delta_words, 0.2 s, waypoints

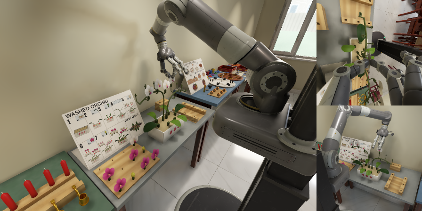R 91 290 936, 33 90 -28, 70 -43 -57, 0, tips 0 -12 175, 30 95 176, 0 10 178, -30 95 176. Base. Camera 642, 1 48 88, 100 -3 0

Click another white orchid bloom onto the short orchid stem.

R down 4t500522488i500500500m500465479r500501500 B500500500
